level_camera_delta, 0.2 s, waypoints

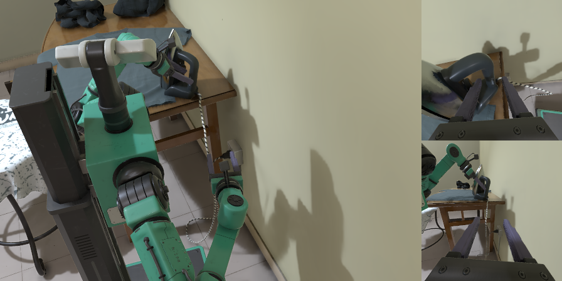R -57 870 987, -12 11 99, 99 6 11, 54. L -166 825 1370, 56 71 42, 39 23 -89, 47. Camera 1661, -6 63 77, 100 10 0

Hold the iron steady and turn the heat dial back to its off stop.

R500500500 L507510506499483502500
